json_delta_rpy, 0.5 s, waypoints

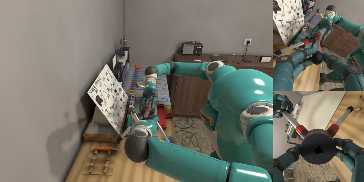R 447 8 254, 3 89 -45, 51 -40 -76, 56, tips 0 -39 145, 12 35 146, -12 34 146. L 456 196 328, -5 -94 -35, -88 -12 45, 11, tips 0 15 145, 12 -13 146, -12 -15 147. Base. Camera 453 751 747, 6 -88 -47, -100 -8 1

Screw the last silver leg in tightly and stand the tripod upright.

{"right": {"position": {"x": -0.1, "y": -0.4, "z": 1.2}, "rotation": {"roll": 0.3, "pitch": -0.1, "yaw": 0.0}, "grip": 0.33, "thumb": {"thumb_x": 0.0, "thumb_y": 38.4, "thumb_z": -12.8}, "index": {"index_x": 0.0, "index_y": -31.1, "index_z": -9.6}, "middle": {"middle_x": 0.0, "middle_y": -30.8, "middle_z": -9.6}}, "left": {"position": {"x": 0.5, "y": 0.6, "z": 0.6}, "rotation": {"roll": 0.7, "pitch": 8.4, "yaw": 2.8}, "grip": 0.21, "thumb": {"thumb_x": 0.0, "thumb_y": 7.4, "thumb_z": 0.1}, "index": {"index_x": 0.0, "index_y": -8.7, "index_z": 0.2}, "middle": {"middle_x": 0.0, "middle_y": -7.8, "middle_z": 0.1}}, "base": {"forward": 0.0, "left": -0.1, "turn_left": 0.0}}
